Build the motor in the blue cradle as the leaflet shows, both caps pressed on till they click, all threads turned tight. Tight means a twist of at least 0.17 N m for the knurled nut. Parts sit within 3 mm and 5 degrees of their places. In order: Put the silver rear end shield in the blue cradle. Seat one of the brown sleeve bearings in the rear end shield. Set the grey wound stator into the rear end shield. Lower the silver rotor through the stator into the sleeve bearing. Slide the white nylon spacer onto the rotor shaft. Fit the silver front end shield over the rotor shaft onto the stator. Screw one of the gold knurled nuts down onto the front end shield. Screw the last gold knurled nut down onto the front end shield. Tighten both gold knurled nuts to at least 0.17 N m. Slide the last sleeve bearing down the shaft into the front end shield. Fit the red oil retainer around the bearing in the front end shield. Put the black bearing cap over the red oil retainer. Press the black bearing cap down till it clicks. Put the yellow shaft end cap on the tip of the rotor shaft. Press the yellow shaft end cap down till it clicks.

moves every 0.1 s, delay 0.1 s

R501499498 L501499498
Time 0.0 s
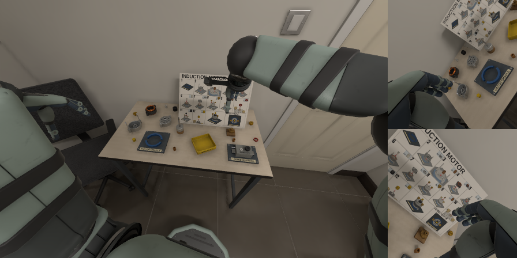C547 R534575352500600499528500596081t513490603i518589604m503590605r489590602e556520266 L414566317501600500471500404081t513510603i518411604m503411605r489410602e456504267 E517547

R501502498 L501502498
R501509499e500510501 L501509499e500509501
R501516499e499518501 L500515499e500518501
R501517499e499520500 L500516499e500520500
R500511499e499514500 L500511499e500514500
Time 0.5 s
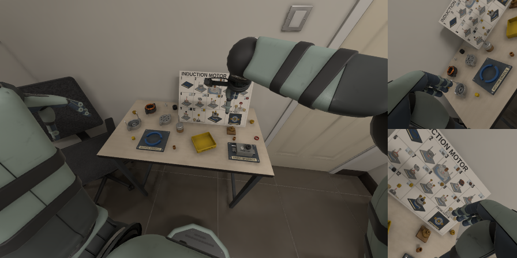C547 R534575352500600499528501596081t513490603i518589604m503590605r489590602e556520266 L414566317501600500471500404081t513510603i518411604m503411605r489410602e456504267 E517547

R500504498 L501504498
hold
L501499498
hold
hold
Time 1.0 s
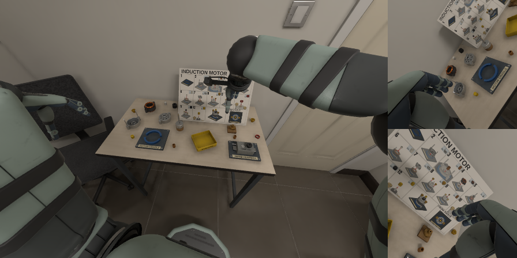C547 R534575352500600499528500596081t513490603i518589604m503590605r489590602e556520266 L414566317501600500471500404081t513510603i518411604m503411605r489410602e456504267 E517547

B501501501
B505508506
B511518514
B518528522
B523538529
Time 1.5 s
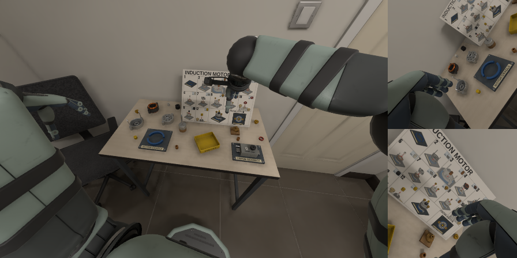C547 R533575352500600500528500596081t513490603i518589604m503590605r489590602e554520268 L413566317500600500471500404081t513510603i518411604m503411605r489410602e455504269 E517547

B528546535
B531552540
B534556543
B534557544
B534558544
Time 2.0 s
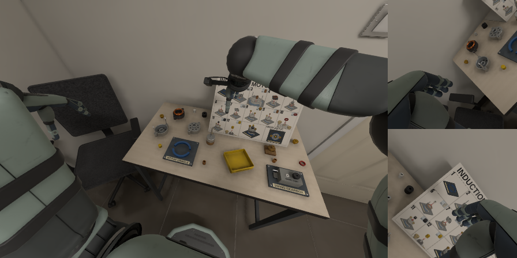C547 R533575352500600499528501596081t513490603i518589604m503590605r489590602e556520266 L414566317501600500471500404081t513510603i518411604m503411605r489410602e456504267 E517547

B532555542
B530550538
B526543534
B522535528
B516526521
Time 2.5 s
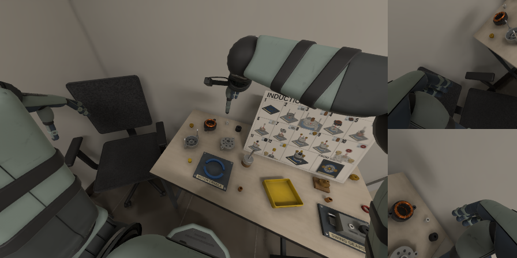C547 R534575351501600499528501596081t513490603i518589604m503590605r489590602e557519265 L414566316501600500471500404081t513510603i518411604m503411605r489410602e458504265 E517547

B510516512
hold
hold
hold
hold
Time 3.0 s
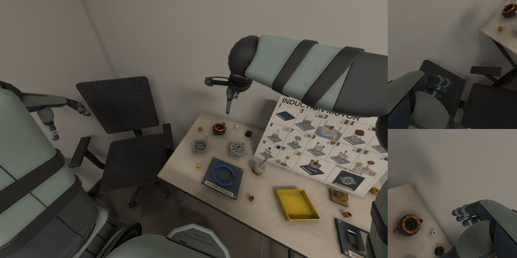C547 R534575351500600500528500596081t513490603i518589604m503590605r489590602e556519266 L414566316501600500471500404081t513510603i518411604m503411605r489410602e457504267 E517547

hold
hold
hold
hold
hold
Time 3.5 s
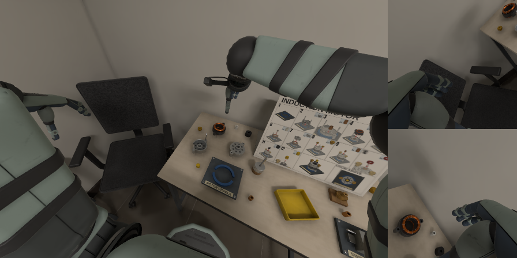C547 R534575352500600499528501596081t513490603i518589604m503590605r489590602e556520266 L414566317501600500471500404081t513510603i518411604m503411605r489410602e457504267 E517547

hold
hold
E488501
E461504
E428508
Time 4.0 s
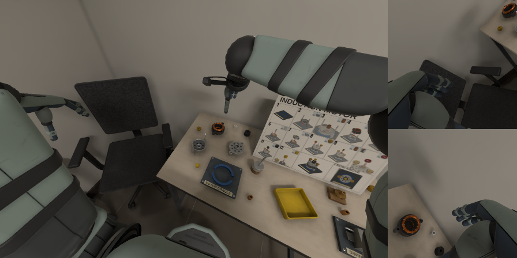C547 R528575353500600499524501597081t513490603i518589604m503590605r489590602e554520269 L410566313501600500475500403081t513510603i518411604m503411605r489410602e455504265 E514547

E402511
E394512
E407510
E437507
hold
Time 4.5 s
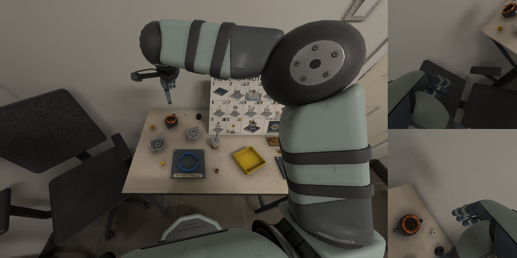C550 R468574353501600500476501597081t513490603i518589604m503590605r489590602e530518290 L382565262501600500522500403081t513510603i518411604m503411605r489410602e443503241 E487550

hold
hold
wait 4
Lr500501500
Li501500500r500515501
Li502500500m501500500r500540492
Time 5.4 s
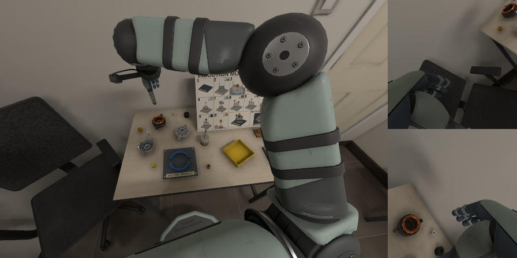C550 R462574351501600500472501596081t513490603i518589604m503590605r489590602e527518291 L380565257501600500527500404081t513510603i518411604m503411605r489414603e443503238 E484551

Lm502500500r502553468
Lr502538454
hold
hold
Lr500500495
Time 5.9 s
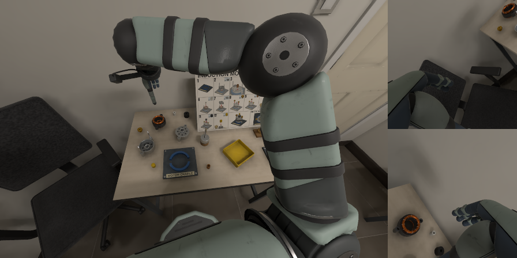C550 R462574351501600500472501596081t513490603i518589604m503590605r489590602e527518291 L380565257501600500527500404081t513510603i520411604m505411605r491466558e443503238 E484551

hold
Rr500499500
Ri501500500r500485501
Ri502500500m501500500r501459492
Rm502500500r502448467
Rr502463457
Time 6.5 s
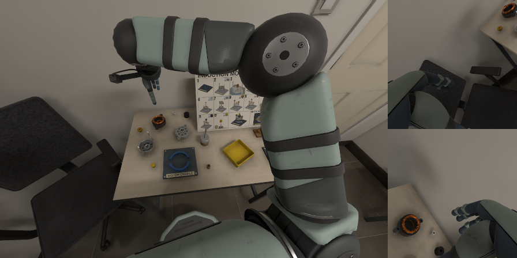C550 R462574351501600500472501596081t513490603i519589604m504590605r490548592e527518291 L380565257501600500527500404081t513511603i520411604m505411605r491467556e443503238 E484551

Rr502485466
hold
Rr500499494
Rr500500496
L500500500
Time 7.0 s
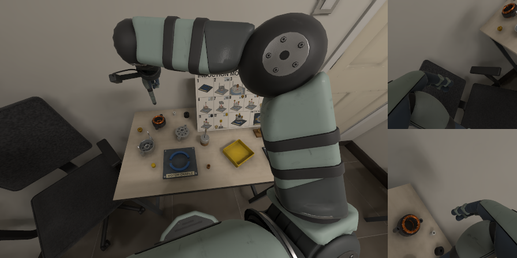C550 R462574351501600500472501596081t513489603i520589604m505590605r492533557e527518291 L380565257501600500527500404081t513511603i520411604m505411605r491467556e443503238 E484551

L497501501498501501500
L492503502495501502500e496501504
L486505504492502503500e495502505
L481506507490503505500e492503507
L475507511488504506500e490504510
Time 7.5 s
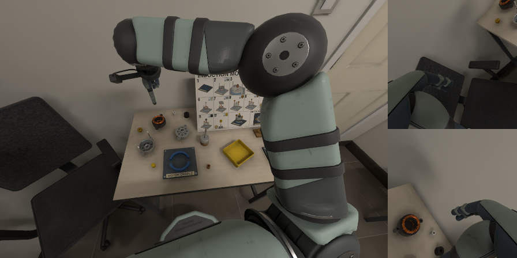C550 R462574351501600500472501596081t513489603i520589604m505590605r492534556e527518292 L374567259496599490524491403081t513511603i520411604m505411605r491467556e440503240 E484551

L471506516486505508500e488505511
L468506522486506510500e487506512
L466504529487506511500e486507514
L465502536487506512500e484509515
L465500544489507514500e483510516
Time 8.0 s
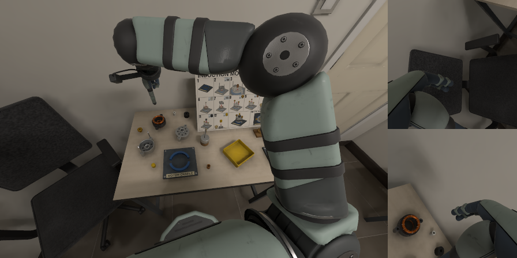C550 R462574351501600500472500596081t513489603i520589604m505590605r492534556e527518291 L356570272478592468518471406081t513511603i520411604m505411605r491467556e433507246 E484551

L468498553491507514500e483511516
L474495559495506514500e483512517
L480491563498505514500e484514517
L486488565501503513500e484515516
L493485565505501511500e483516516
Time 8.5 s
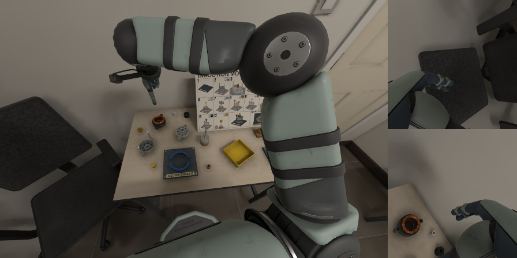C550 R462574351501600500472500596081t513489603i520589604m505590605r492534556e527518291 L342567303454581464517468407081t513511603i520411604m505411605r491467556e425513254 E484551

L499483560508499508500e484516515
L504482552510497505500e484517514
L507481543512495501500e485517513
L509482534514492498500e485517512
L509484525514491495500e486516511
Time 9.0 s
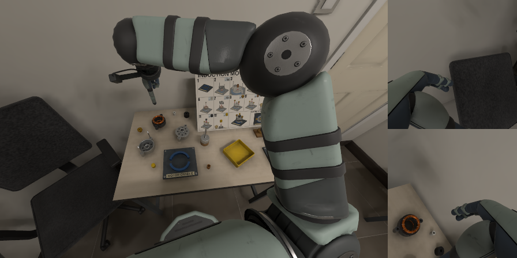C550 R462574351501600500472501596081t513489603i520589604m505590605r492534556e527518291 L344559328451583474524484404081t513511603i520411604m505411605r491467556e418519259 E484551

L509487516514490492500e487516511
L509490508513489489500e489516510
L508494501512488487500e490516509
L508497497512489486500e491515508
L508499495510490486500e492513507
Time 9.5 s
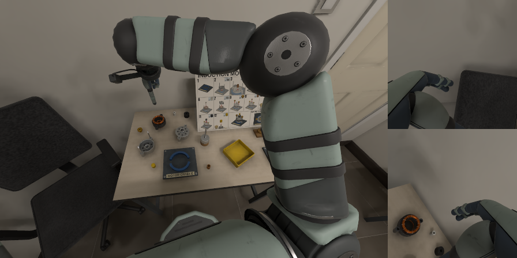C550 R462574351501600500472501596081t513489603i520589604m505590605r492534556e527518291 L348554334474596489543501410081t513511603i520411604m505411605r491467556e411528264 E484551

L507501493508491486500e493511506
L507502493507492487500e495510505
L506503492506493489500e495509504
L506503493505495491500e496508504
L505501495503497494500e498505503
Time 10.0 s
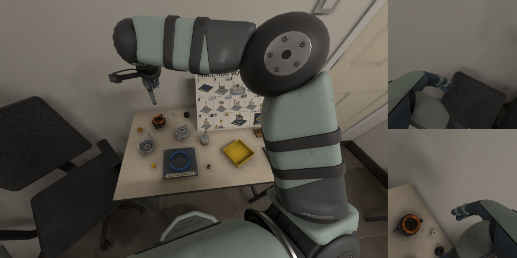C550 R462574351501600500472501596081t513489603i520589604m505590605r492534556e528518291 L351555332497600499555501416081t513511603i520411604m505411605r491467556e408532265 E484551

L504501496501498497500e499503502
L503500498
hold
hold
hold
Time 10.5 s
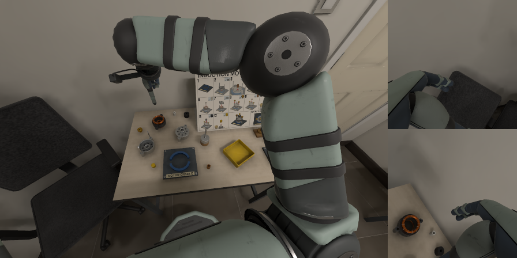C550 R462574351501600500472501596081t513489603i520589604m505590605r492534556e528518291 L352556331500600500556500417081t513511603i520411604m505411605r491467556e408532265 E484551

hold
L503499498
L504499497
L504499497
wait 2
R503507506500501501500t500501500i500496501m500499500 L510507499500500499500e494496491
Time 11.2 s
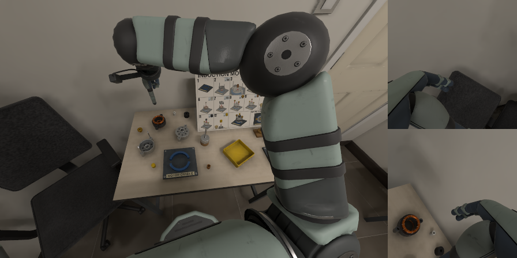C550 R462574351501600500472501596081t513489603i520589604m505590605r492534556e528518291 L352556331500600500556500417081t513511603i520411604m505411605r491467556e408531265 E484551

R505515513499502503500t500504501i500493501m500496500 L520514499e484492476
R506520517499502503500t500507501i500490501m500492500 L526515499
R508525521499503504500t500510501i500490500m500490500 L532517499
R509531526499503505500t500511500i500490500m500489500 L539522500
R510537531499504506500t500511500i500490500m500489500 L545526501e487500478
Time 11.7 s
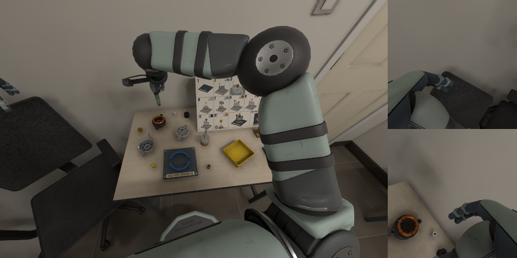C550 R465585361495600498476501597064t513500605i520575605m505579605r492534556e530524300 L366564331500600500556500417081t513511603i520411604m505411605r491467556e397530250 E484551

R511540535499505507500t500511500i500489500m500489500 L549528502e496495483
R512541535499505507500t500511500i500490500m500489500 L550530501e500495491
R511540534500504507500t500510500i500496500 L550531500
R511541535500504507500t500504500i500497500m500495500 L549531500
R510540534499504507500t500503500m500496500 L548530500
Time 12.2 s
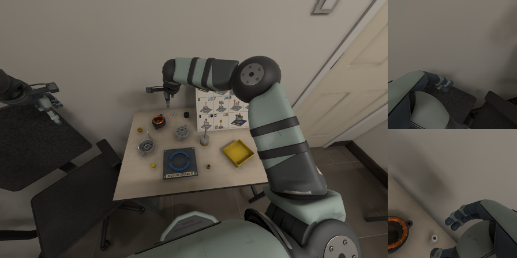C550 R469607379482598497484500599037t513515605i520563606m505564605r492534556e533540312 L390580332500600500556500417081t513511603i520411604m505411605r491467556e396528245 E484551

R510537531499504506500i500497500m500498500 L548529500
R510533528500504506500t501512498i500493499m500494499r500500498 L550529501
R507522518501503504500t500502500i501500500m500499500r499500500 L549529501
R504509507i500502500 L548529500
Rr500500501 L548529500
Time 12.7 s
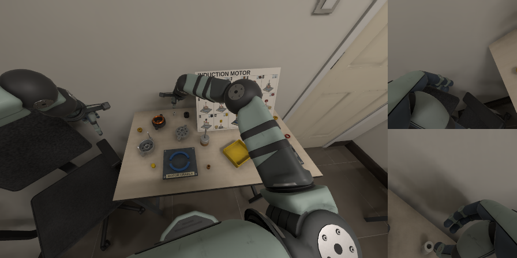C551 R472621391474597497489500599029t513519604i520561605m505561605r491534555e532553317 L415596332500600500556500417081t513511603i520411604m505411605r491467556e401528254 E484551

Ri500501500 L547528500500500500500e522505531
R501499499 L547528501e525507533
Rt500499500 L546528502e528508532
L541525501e528508528
L534520500e526506522
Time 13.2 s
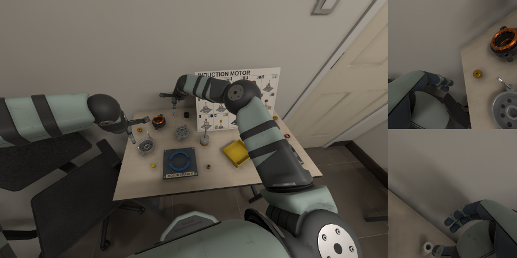C551 R472621391474597497489500599032t513517604i520562605m505561605r492534556e532553317 L439611332500600500556500417081t513511603i520411604m505411605r491467556e415531269 E484551

L521512499e520501513
L509505499e510500506
R500499498
hold
hold
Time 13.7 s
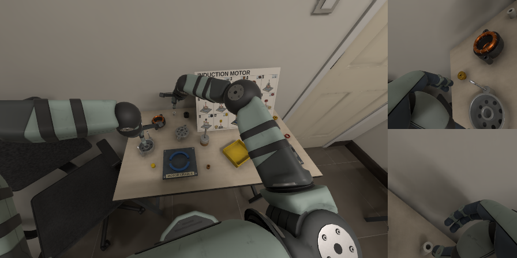C551 R472621391474597498489500599032t513517604i520562605m505561605r492534556e532553317 L445614333500600500556500417081t513511603i520411604m505411605r491467556e420531273 E484551

hold
L500499499
R501498498 L499499499
L498499499
hold
L500499499
hold
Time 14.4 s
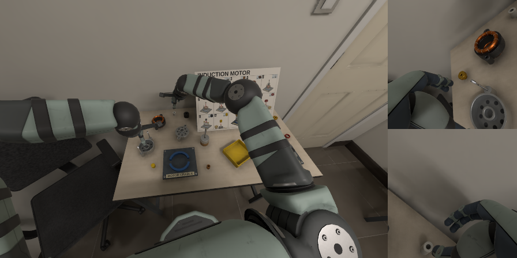C551 R472621391474597498489500599032t513517604i520562605m505561605r492534556e532552317 L444614333501600500556500417081t513511603i520411604m505411605r491467556e419531272 E484551

L501502500
L502513501
L503525502
L502534502
L501536500501499500500
L500531499
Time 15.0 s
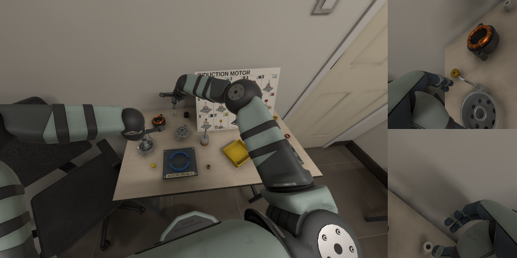C551 R472621391474597498489500599032t513517604i520562605m505561605r492534556e532552317 L445625334501600500556499417081t513511603i520411604m505411605r491467556e421538278 E484551

L500522499
L500511499
R501499498 L501503498
hold
hold
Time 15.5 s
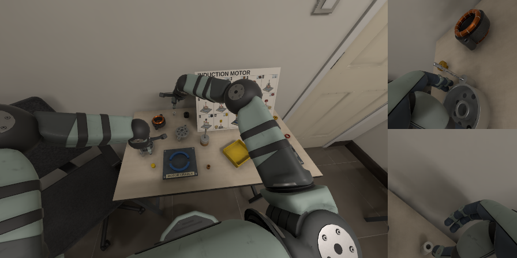C551 R472621391474597498489500599032t513517604i520562605m505561605r492534556e532552317 L445634334501600500556500417081t513511603i520411604m505411605r491467556e422542281 E484551

Lt500498501i500505501m500502500
Lt500495501i500508501m500505500
Lt500496501m500505500
Lt500496501i500505500m500505500
Lt500494500i500505500m500505500
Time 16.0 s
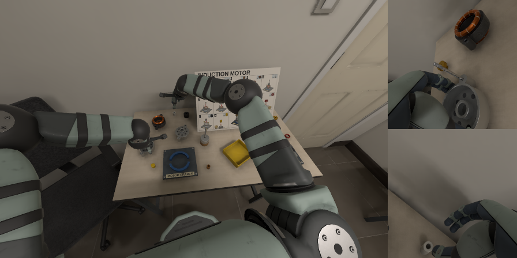C551 R472621391474597498489500599032t513517604i520562605m505561605r492534556e532552317 L445634334501600500556500417076t513506604i520419605m505416605r491467556e422541281 E484551

Li500505500m500505500
Lt500501500i500499500m500505500
Lm500505500
Lm500501500
Lt500491501i500505500m500502500r500500499
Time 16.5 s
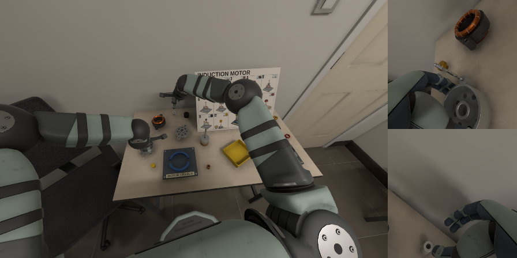C551 R472621391474597498489500599032t513517604i520562605m505561605r492534556e532552317 L445634334501600500556500417073t513506604i520420605m505421605r491467556e422541281 E484551

Lt500483502i500508501m500504500r500500498
Lt500480501i500509501m500508500r500500497
Li499509501
Lt501484501m500509500r500500498
Lr500500498
Lr500500498
hold
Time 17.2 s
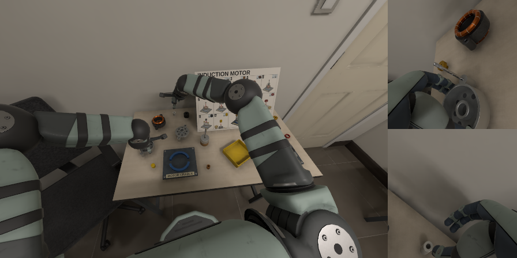C551 R472621391474597498489500599032t513517604i520562605m505561605r492534556e532552317 L445634334501600501556500417068t513502605i520421605m505421605r491466551e422541281 E484551

L501498499500501500500t500484501r500499498
L505492497500503500500
L509486495500507500500
L515485492500512500500m500509499r500499498e494493493
L519488490500516500500
L520491489500518500500
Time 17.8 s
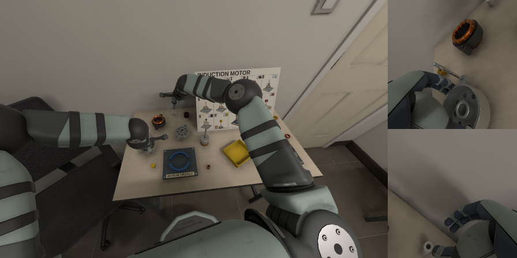C551 R472620391474597498489500599032t513517604i520562605m505561605r492534556e532552317 L449629331500600500545500411068t513502605i520421606m505421605r491465548e420538278 E484551

L520492489500519500500
L521492489500519500500
L521493489500519500500
L521494489499518500500
L521493490499518499500
